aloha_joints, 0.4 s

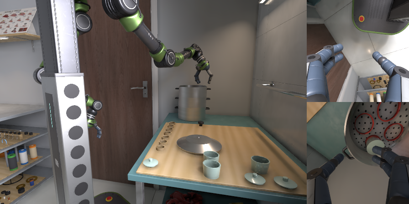R joints -4 48 60 -39 -96 -95, 769 -240 1085, 18 3 -98, -8 100 1, 62, tips 0 -40 146, 12 39 146, -12 39 147. L joints -2 -40 101 1 -91 1, 108 220 711, 15 0 -99, -99 0 -15, 64, tips 0 41 145, 12 -40 146, -12 -40 146. Torso joints 714. Base. Camera -374 -878 1163, 69 70 -18, 71 -70 -1
[-0.027, -0.707, 1.755, 0.014, -1.597, 0.024, 0.50, 0.000, 0.041, 0.145, 0.012, -0.040, 0.146, -0.012, -0.040, 0.146, -0.070, 0.843, 1.048, -0.689, -1.669, -1.660, 0.49, 0.000, -0.040, 0.146, 0.012, 0.039, 0.146, -0.012, 0.039, 0.147, 0.714, 0.000, 0.000, 0.000]

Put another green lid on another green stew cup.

[-0.027, -0.706, 1.755, 0.014, -1.597, 0.024, 0.51, 0.000, 0.041, 0.145, 0.012, -0.040, 0.146, -0.012, -0.040, 0.146, 0.125, 0.685, 1.348, -0.684, -1.760, -1.813, 0.49, 0.000, -0.040, 0.146, 0.012, 0.039, 0.146, -0.012, 0.039, 0.147, 0.714, 0.000, 0.000, 0.000]
